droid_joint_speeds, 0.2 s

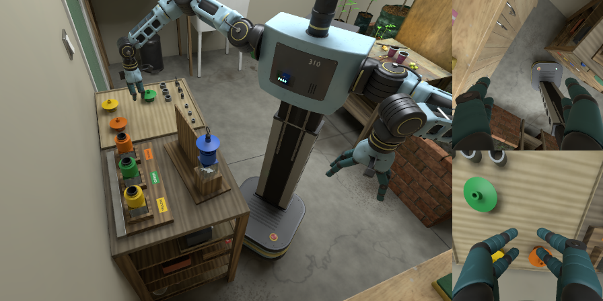R joints 39 109 -80 82 -65 55 85, 236 -666 955, 1 1 -100, 48 88 1, 28, tips 18 -23 131, 19 22 131, -19 22 131, -19 -23 131. L joints 91 80 -72 133 -77 103 -36, 341 277 1153, 0 0 -100, 0 -100 0, 112, tips 19 66 131, 19 -66 131, -19 -66 131, -19 66 131. Torso joints 801. Base. Camera 897 190 1708, -59 -33 -74, -54 84 5

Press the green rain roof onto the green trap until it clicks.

[0.15, -0.08, -0.66, -0.58, 0.62, -0.16, -0.88, 0.74, 0.000, 0.000, 0.000, 0.000, 0.000, 0.000, 0.000, 0.000, 0.000, 0.000, 0.000, 0.000, 0.00, -0.01, 0.00, -0.01, 0.00, 0.00, 0.00, 0.00, 0.000, 0.000, 0.000, 0.000, 0.000, 0.000, 0.000, 0.000, 0.000, 0.000, 0.000, 0.000, 0.000, 0.000, 0.000, 0.00]
